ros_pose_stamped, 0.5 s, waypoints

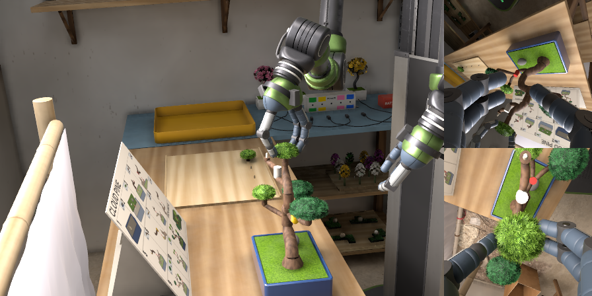R 502 175 325, 2 2 -100, -99 -14 -2, 42, tips 0 -29 144, 12 30 146, -12 31 146. L 396 381 306, 3 -64 -77, 79 48 -37, 26, tips 0 22 145, 12 -21 147, -12 -21 146. Base. Camera 1070 1118 734, -38 -86 -34, -90 43 -6
right_pose: {position: {x: 0.5020, y: 0.1747, z: 0.3247}, orientation: {x: -0.756, y: 0.655, z: 0.002, w: 0.014}}
right_gripper: {position: 0.0420}
right_thumb: {thumb_x: 0.0000, thumb_y: -0.0286, thumb_z: 0.1438}
right_index: {index_x: 0.0115, index_y: 0.0295, index_z: 0.1455}
right_middle: {middle_x: -0.0115, middle_y: 0.0314, middle_z: 0.1458}
left_pose: {position: {x: 0.3961, y: 0.3809, z: 0.3058}, orientation: {x: 0.411, y: 0.846, z: -0.300, w: 0.162}}
left_gripper: {position: 0.0256}
left_thumb: {thumb_x: 0.0000, thumb_y: 0.0218, thumb_z: 0.1455}
left_index: {index_x: 0.0115, index_y: -0.0209, index_z: 0.1467}
left_middle: {middle_x: -0.0115, middle_y: -0.0210, middle_z: 0.1462}
base: {forward: 0.0000, left: 0.0000, turn_left: 0.000}

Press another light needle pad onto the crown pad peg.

right_pose: {position: {x: 0.5009, y: 0.1742, z: 0.3177}, orientation: {x: -0.756, y: 0.655, z: 0.003, w: 0.005}}
right_gripper: {position: 0.0273}
right_thumb: {thumb_x: 0.0000, thumb_y: 0.0016, thumb_z: 0.1322}
right_index: {index_x: 0.0115, index_y: 0.0045, index_z: 0.1382}
right_middle: {middle_x: -0.0115, middle_y: 0.0057, middle_z: 0.1392}
left_pose: {position: {x: 0.3979, y: 0.3818, z: 0.3050}, orientation: {x: 0.410, y: 0.846, z: -0.300, w: 0.161}}
left_gripper: {position: 0.0252}
left_thumb: {thumb_x: 0.0000, thumb_y: 0.0217, thumb_z: 0.1455}
left_index: {index_x: 0.0115, index_y: -0.0208, index_z: 0.1467}
left_middle: {middle_x: -0.0115, middle_y: -0.0207, middle_z: 0.1461}
